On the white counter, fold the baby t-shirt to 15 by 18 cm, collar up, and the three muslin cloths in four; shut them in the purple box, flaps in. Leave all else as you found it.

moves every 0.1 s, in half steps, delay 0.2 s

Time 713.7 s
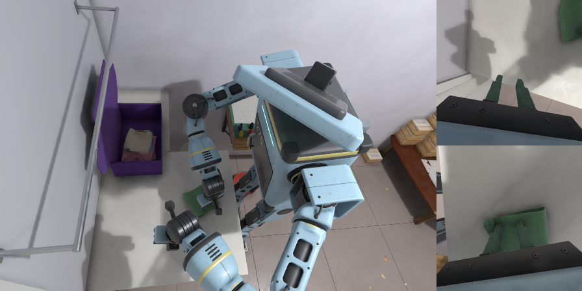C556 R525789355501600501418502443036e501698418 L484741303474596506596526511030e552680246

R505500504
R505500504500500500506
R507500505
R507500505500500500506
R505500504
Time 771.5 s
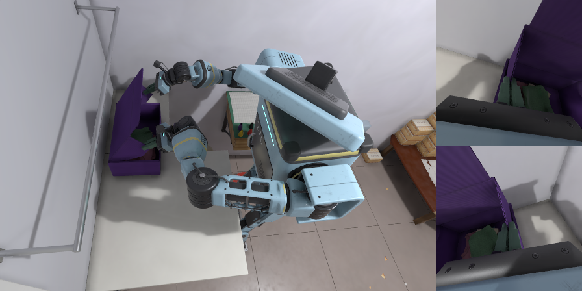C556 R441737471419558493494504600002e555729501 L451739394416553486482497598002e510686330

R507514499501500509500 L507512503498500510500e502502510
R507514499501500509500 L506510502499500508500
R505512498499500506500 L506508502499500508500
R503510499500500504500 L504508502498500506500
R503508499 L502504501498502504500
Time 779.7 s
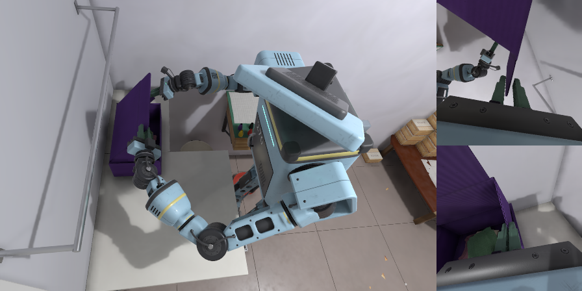C556 R443741471413549492494504600002e562733499 L454709400483507598423437491017e523714297

L498500499500500500497
hold
L500500500
L500500500500500500497
hold
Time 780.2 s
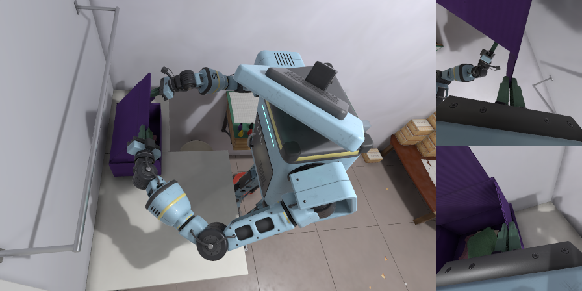C556 R443741471413549492494504600002e562733499 L454709400483507598423437491005e523714297

hold
hold
hold
L500500500500500500504
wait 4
R500500500500500500510
hold
hold
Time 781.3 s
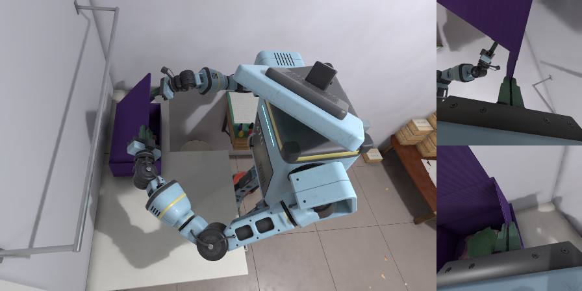C556 R443741471413549492494504600011e562733499 L454709400483506598423437491002e523714297

hold
R500500500499500502512
hold
hold
hold
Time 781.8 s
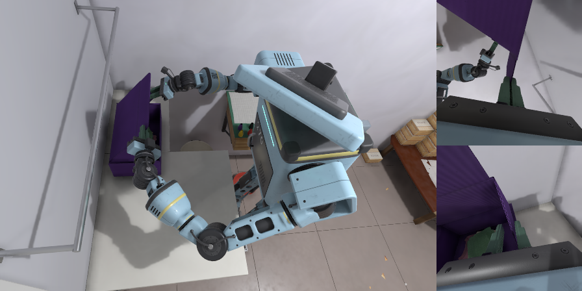C556 R443741471413549492494505600025e562733499 L454709400483506598423437491002e523714297

R502498501
R508494501501500498500
R518488503501498498500
R526484505
R530480506503496499500
R530480506
R525484508503498497500 L502502501498500504500
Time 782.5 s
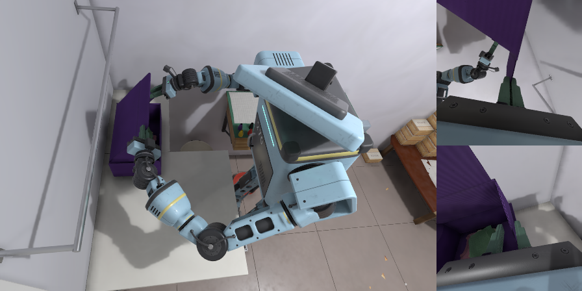C556 R447739472414550492493504600025e566731503 L454709400483506598423437491002e523714297

R519488511503500497500 L504504502499500508500
R515490515505500498500 L506506501499500513500
R515492522506502496500 L508508501497500516500
R514492528509504495500 L508510501497500518500
R513494532509506493500 L508512501498500521500
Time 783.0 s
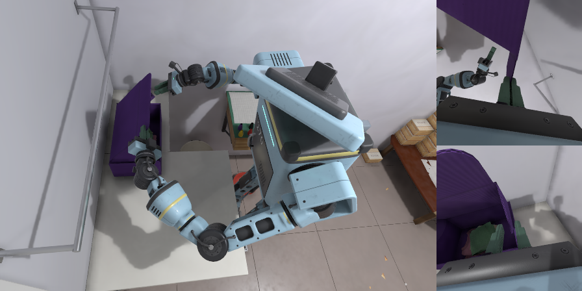C556 R453735475415552493492500600025e570727507 L455710400482506598428431491002e524715297

R512494533511506494500 L508512501497500523500
R509494530511506494500 L510512502496500524500
R507494529512506492500 L510514502495500526500
R506492527512504492500 L510516502494500528500
R506490522510504491500 L512516503495500531500
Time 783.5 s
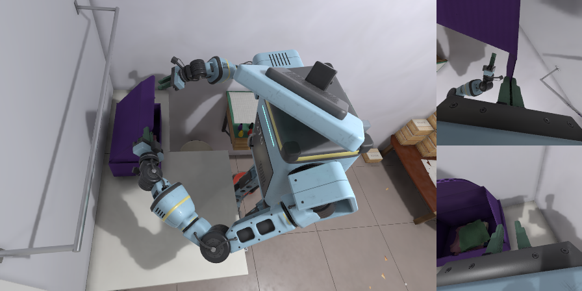C556 R456733483418557502496491600025e570723510 L458713400481504598443418493002e527720297

R504492515510504491500 L512516503495500533500
R501490507510502491500 L512518503495500533500
R499488502510500491500 L508520501495498533500
R497488501509496489503 L509520499496498535500
R496486500511492485500 L511522500495498537500
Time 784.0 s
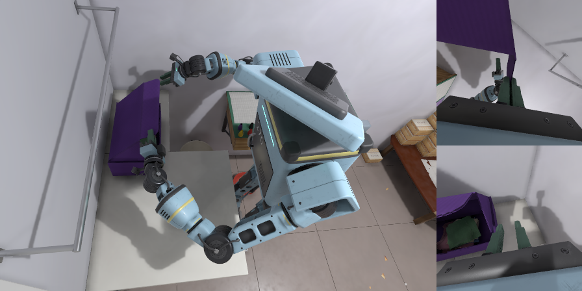C556 R457730488422562511498481598025e567718514 L461717401481502598466406496002e531725298

R493482497512488483500 L510522502493500536500
R491480496512486483500 L508522501494500534500
R491478496511484481504 L508524501496500535500
R491478496511480479500 L506526501495500537500
R490478498511478479500 L506524502495500537500
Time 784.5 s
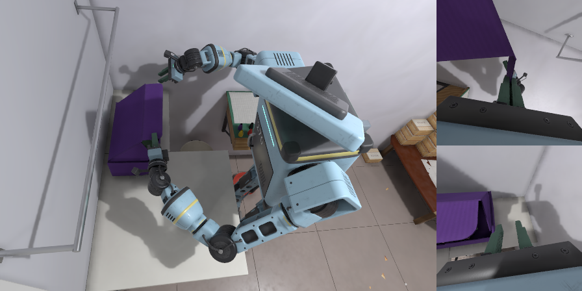C556 R456726487431572511485472595032e557707517 L463723401480500598496400499002e536731300

R490478498511478479500 L506524502495498537500
R489478495511476479503 L506524502495498537500
R488480493511474479500 L503524499493498536500
R488482493510474478500 L503526499493500536500
R488482493510476478500 L502524501495500537500
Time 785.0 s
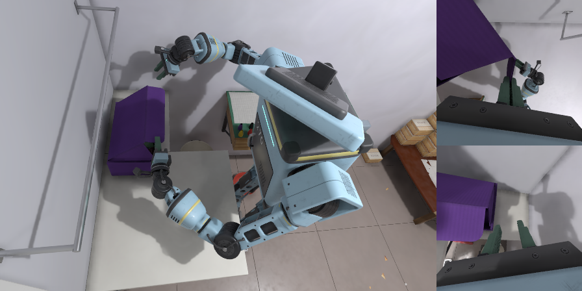C556 R453720486445583506460467586035e546701516 L465729401480497598528404502002e540736305

R489484491509476480504 L499524502493500536500
R489486491508474482500 L499522502494498534500
R490490493507476483500 L500522500494498534500
R492494492506478485500 L498522499494500534500
R494498489505478489510 L497520501494500530500
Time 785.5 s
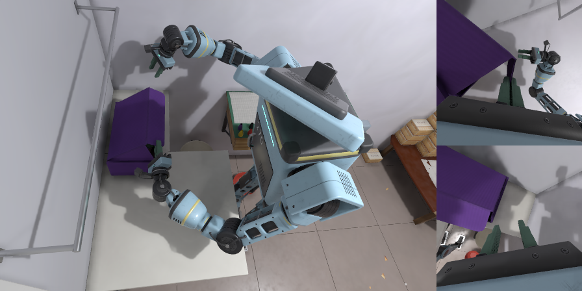C556 R450716484461592502435471571039e534699511 L465735401481494598556417505002e543739309

R493500486505478489500 L497520501494498530500
R493500480505476489508 L497518501494498530500
R495502472505474489500 L497516501493500527500
R495502465505472489508e475486487 L496514500493500525500
R496504459504470491500e476478490 L496514500494500524500
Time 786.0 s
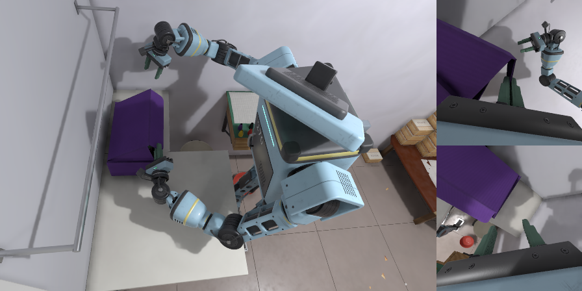C556 R449715480471596499419476553057e527698506 L465740401483492598576436508002e543740313

R497504455504470491508e477478488 L496514500493500521500
R497502451504468491500e475480483 L497510501494500519500
R499504447504468491508e472482479 L498510499496498514500
R500506445504470491500e472482479
R500506444504472491508e471486477
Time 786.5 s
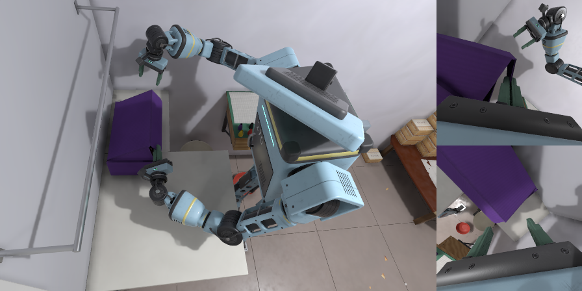C556 R448716468481598496405482527079e520692502 L464743401485491598587451509002e543740316

R500506444503474493500e471490472 L500500500497500503500
R500506445503476493508e474488474
R501506448502478494500e475482476
R502508449502482494508e477488477
R503508453502486494500e479496473
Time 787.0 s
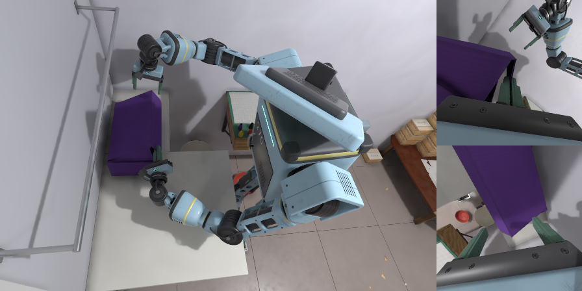C556 R448718453489599496401489502097e513688495 L464744401485491598587452509002e543740316

R501508457502490496500e481496474
R500508459502494496500e485490480
R503512462502496496500e486490483
R502514464503494499500
R502514466503496499504
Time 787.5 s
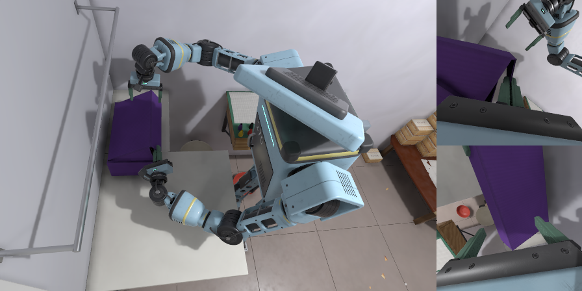C556 R448720441494600498401494491105e508687489 L464744401484491598587452509002e543740316

R504518467503498499500
R502514475
R501506487
hold
hold
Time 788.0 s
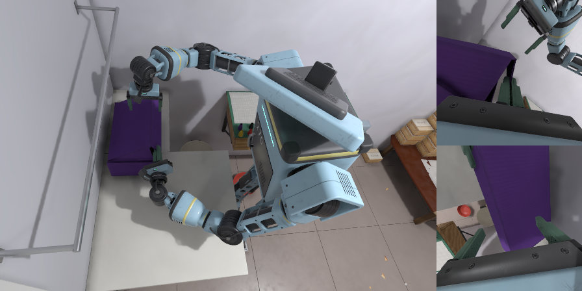C556 R449724433495600499401495488109e506688485 L464744401484491598587452509002e543740316

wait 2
R496518500 L496502500
R492534499 L492502499497500503500
R491538501 L491502501496500505500
R491532501 L491502501
R494532499 L494502499
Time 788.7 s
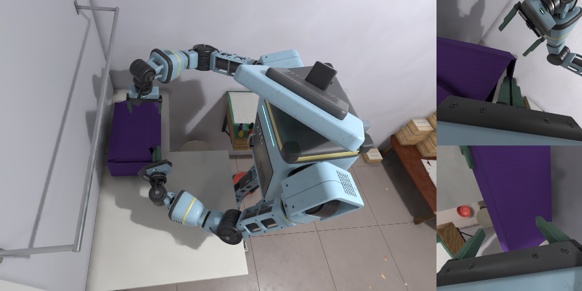C556 R448728432495600499401495489109e506690484 L463744401485491598588453509002e542739317

R494532499 L496502500497500503500
R494526499 L496500500
R496524498 L496500500
R498522499501500498500
R500520500
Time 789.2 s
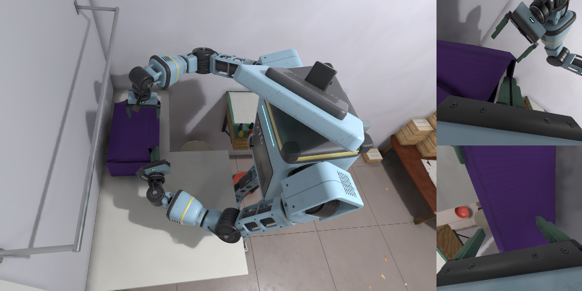C556 R446736432495600499401495489109e506693483 L461744401485491598588454509002e540738317

R498518499
R500518500
R500514500
R499510502500500500496
R499506502
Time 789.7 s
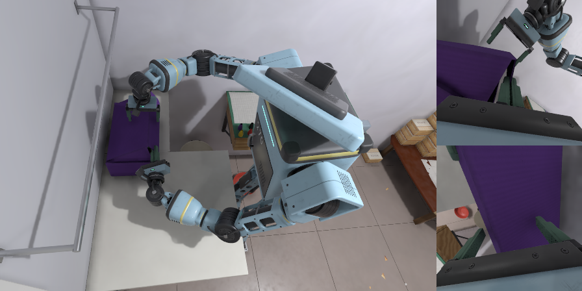C556 R446741432496600500401496489109e506695483 L461744401485491599588454509002e540738317

R500504500
hold
R500502500500500500495
hold
hold
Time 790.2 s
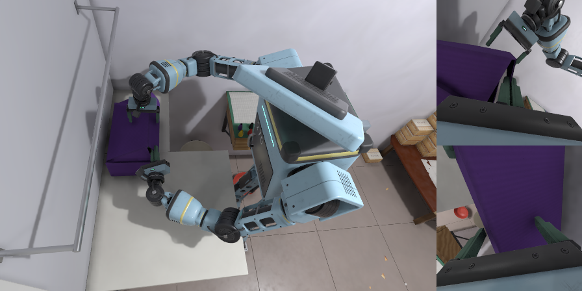C556 R446743432496600500401496489100e506695482 L461744401485491599588454509002e540738317

R500500500
R500500500500500500496
hold
L500502500497498503510
L500502500497498503505
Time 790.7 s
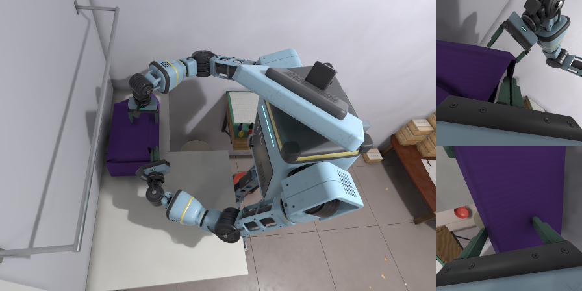C556 R446743432496600500401496489096e506695482 L461744401485491598588454509002e540738317

L500500500499500502504
L500500500
L502500501500500500504
hold
L500500500
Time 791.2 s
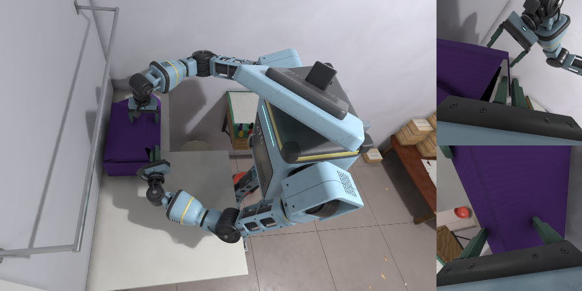C556 R446743432496600500401496488096e506695482 L462744401485492598589455510014e541738317

hold
L500500496
R498502499499500502500 L501498492
L503498484500500500503
L504498476
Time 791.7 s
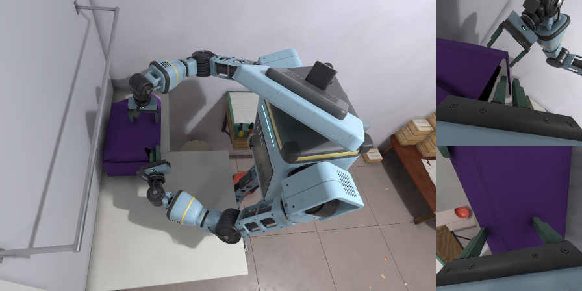C556 R446743432496600500401496488096e506695482 L462744400485492598589455510014e541739316

L505498467
L504498465
R500502500499500502497 L504498465
L505496467
R497502501501500503500 L506498472500500500503
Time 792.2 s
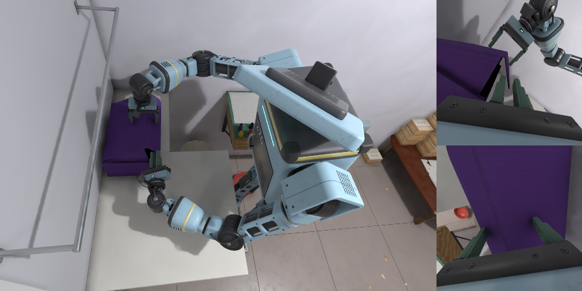C556 R446743432496600499401496488093e506695483 L463743392485492598589455510017e543740310

R496504500500500504500 L502498479
R498506499499500506497 L500500489
R498506499499500506500
R498504499499500506500 L500500500
R497506501499500506500
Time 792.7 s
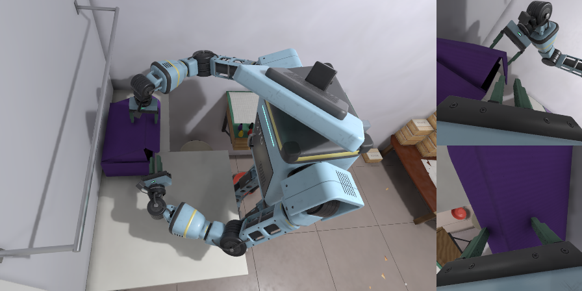C556 R445744432492600499401492489090e507696484 L464743387485492598589455510020e545740307

R498508499499500506497
R498508499499500508500
R499506502
R499504502498500504500
R498504499498500504500
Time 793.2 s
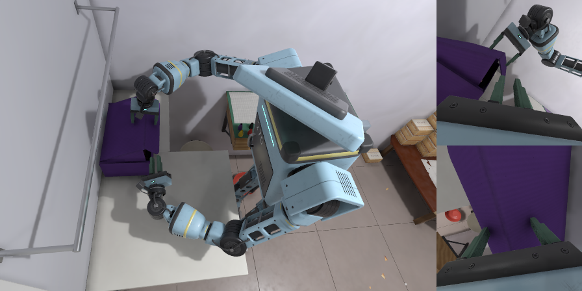C556 R445745432487599499402486489087e509697486 L464743387485492598589455510020e545740307

hold
R498502499501500503497
hold
R498500499500500500500
hold
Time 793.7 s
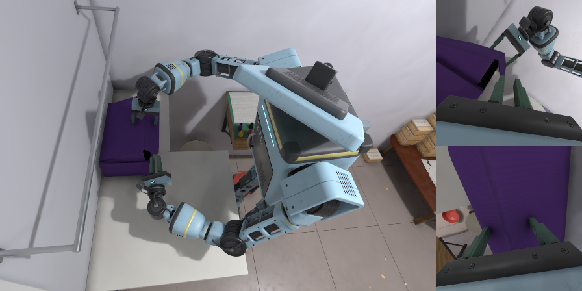C556 R445745432485599498402485489084e509697486 L464743387485492598589455510020e545740307

hold
hold
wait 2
R496500500
R489500500
R487498499
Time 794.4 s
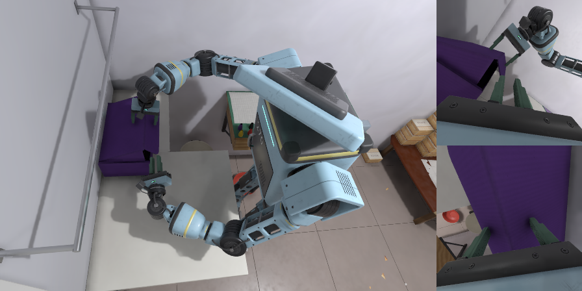C556 R445745432485599498402485489084e509697486 L464743387485492598589455510020e545740307

R488498497
R490498498 L500500500
R489498500
R489498500
R489500500
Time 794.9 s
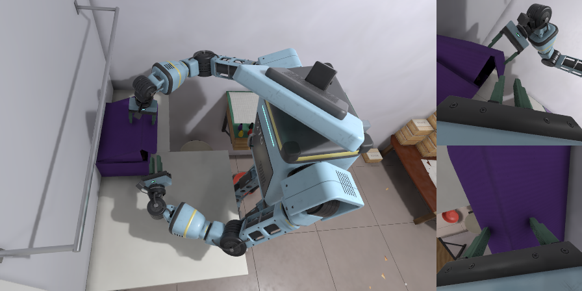C556 R442744432485599498402485489084e508696484 L464743387485492598589455510020e545740307

R490500498
R490498498
R490498498
R489498500
R489498500
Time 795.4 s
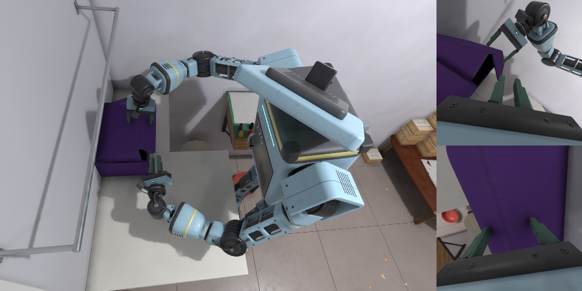C556 R440744432486599498402485489085e506696482 L464743387485492598589455510020e545740307

R489498500
R490500498
R489500500
R489500500
R489498500
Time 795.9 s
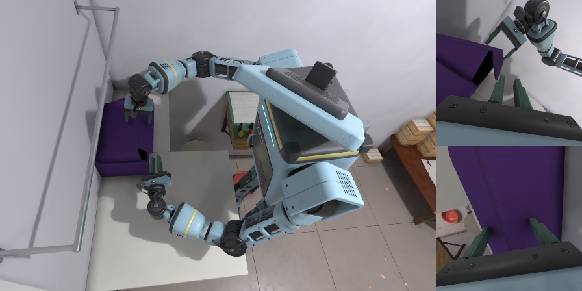C556 R438743431486599498402486489085e506695481 L464743387485492598589455510020e545740307

R487500499500500500500
R487500499501500498500
R487500499501500498500
R487500499
R489502500500500500500
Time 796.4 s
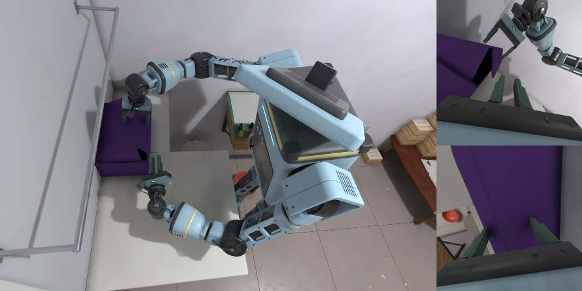C556 R436743431488599498401488489085e504695478 L464743387485492598589455510020e545740307

R489502500501500498500
R489504500
R489504500500502500500
R491506501
R491508501500500500500
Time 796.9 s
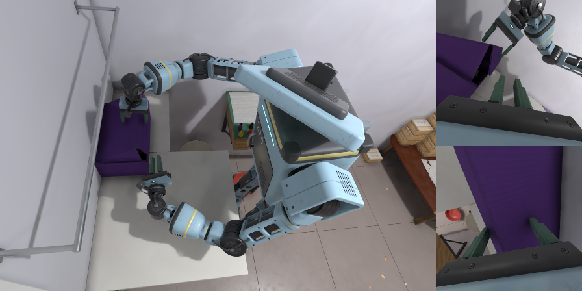C556 R435743431490600499401490488085e503694476 L464743387485492598589455510020e545740307

R491508501
R491508501500500500500
hold
hold
R496504500
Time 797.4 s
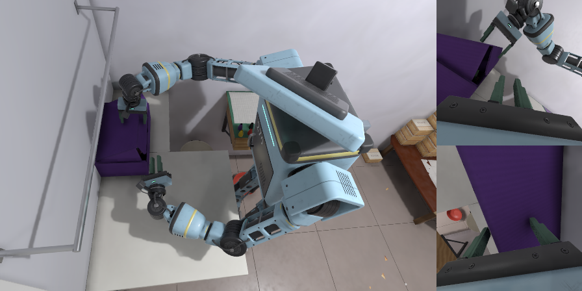C556 R434744431493600499401492489085e502694474 L464743387485492598589455510020e545740307

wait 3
R493504501501500503497
R493504501500500504500
R493504501
hold
R494504499500500504500
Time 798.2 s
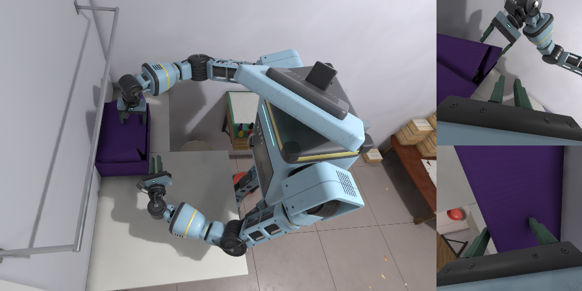C556 R434744431492600499401492488082e502694474 L464743387485492598589455510020e545740307

R496506500499500506500
R496508500499500506500
R496508500499500506500
R496508500499500508500
R497510501499500508500
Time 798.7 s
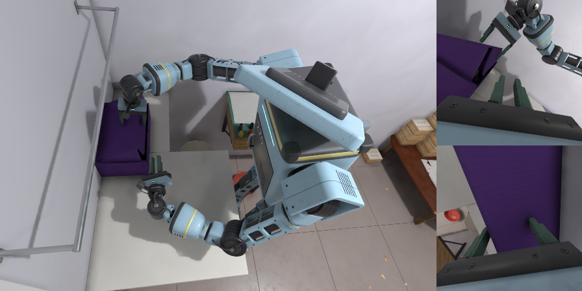C556 R433745431489599499401489488082e503695475 L464743387485492598589455510020e545740307

R497512501499500508500
R497514501498500510500
R500514500500500511500
R500514500500502511500
R500514500498500510500
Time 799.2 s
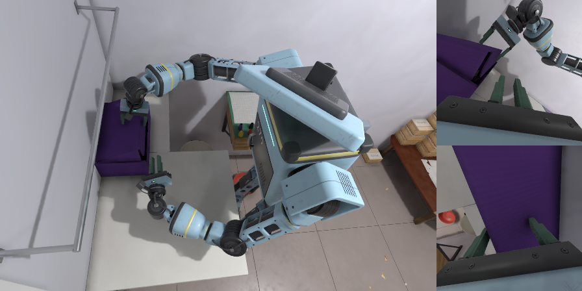C556 R434747431483599498402483488082e505697479 L464743387485492598589455510020e545740307

R498510499499500508500
hold
hold
R496508500499500506500
R497512501497500512500
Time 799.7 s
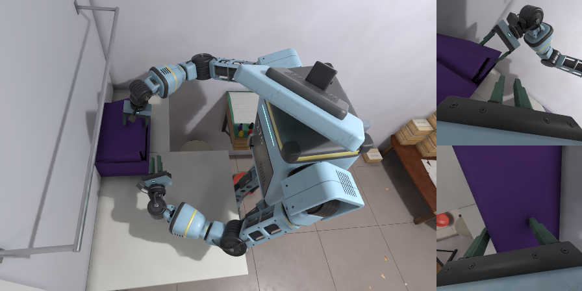C556 R435749431479598498403479489082e506698480 L464743387485492598589455510020e545740307

R500512500499500513500
R500510500498500510500
R498510499499500508500
R497508501499500506500
R500506500499500506500
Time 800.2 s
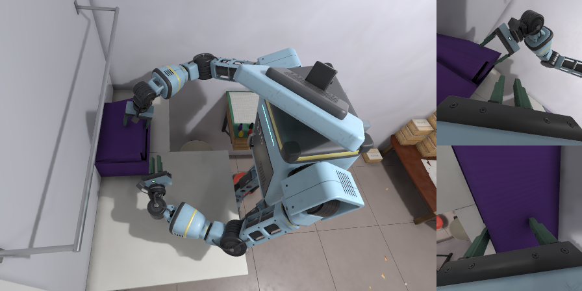C556 R435751431472596496405472489082e509700484 L464743387485492598589455510020e545740307

hold
R500504500500500500500
R502502501500500496504
R502500501501500494500
R502498501502502490503
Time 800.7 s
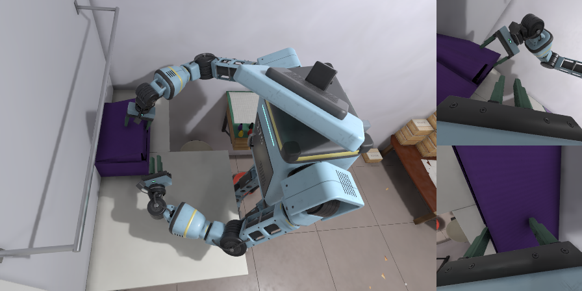C556 R436752431471596497405471489082e509700484 L464743387485492598589455510020e545740307

R504498502501502487500
R506498501502500486503
R506498502502500486500
R504498500502500486500
R503500499501500487500
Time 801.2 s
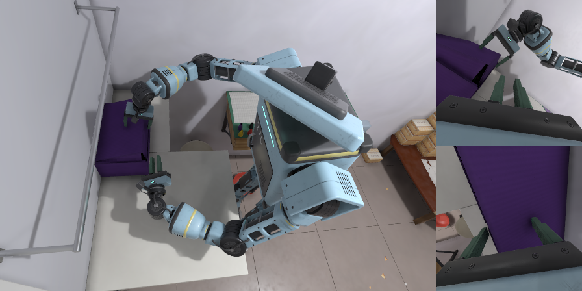C556 R437752431482598498402481489092e507699481 L464743387485492598589455510020e545740307

R503504499500500489500
R504506502501500492500
R504508502502500490500
R504510502502500490500
R504510502500500489500
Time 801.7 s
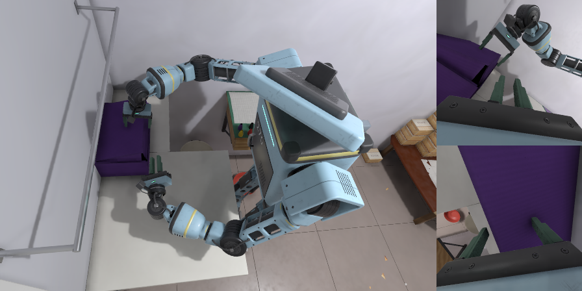C556 R438751431491600499401491489092e504698477 L464743387485492598589455510020e545740307

R502510501500500489500
R502510501501500492500
R502510501501500492500
R502510501501500492500
R502508501501500492500
